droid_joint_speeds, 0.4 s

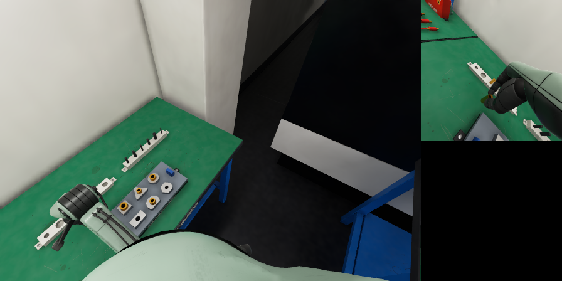R joints -30 8 121 9 -92 -12, 483 296 115, 1 1 -100, 70 72 1, 3, tips 19 40 149, 21 71 151, 8 53 80, -13 50 71. Torso joints 664. Base. Camera 100 -31 819, 58 -26 -77, -41 -91 0

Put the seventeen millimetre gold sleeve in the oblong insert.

[0.56, -0.30, 0.39, 0.40, -0.21, -0.48, 1.00, 0.000, 0.000, 0.000, 0.000, 0.000, 0.000, 0.000, 0.000, 0.000, 0.000, 0.000, 0.000, 0.000, 0.000, 0.000, 0.000]
